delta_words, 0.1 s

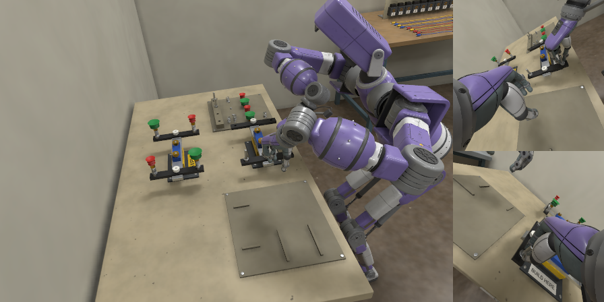R 161 724 954, -7 100 -2, -95 -7 -31, 2, tips 15 34 125, 16 58 126, 7 45 64, -10 42 57. L 99 629 755, 0 100 0, 50 0 -87, 42, tips 15 -18 124, 24 -75 126, 6 -75 125, -10 -40 66. Base. Camera 825, -6 60 80, 100 9 0

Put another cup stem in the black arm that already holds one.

R down 1 open 3t500497500i499503500m500500500r500500500 L close 1t500500500i500500500m500500500r500500500 B500500500
